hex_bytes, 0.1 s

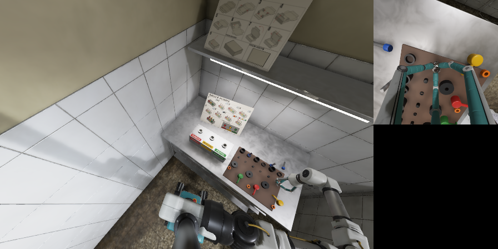R 703 1044 129, 0 100 0, -76 0 -65, 19, tips 0 -13 199, 14 8 200, -15 9 200. Base. Camera 1097, -1 84 54, 100 1 0

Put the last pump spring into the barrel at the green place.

8008027C3800800800FBD800800800800800800800800800800800800
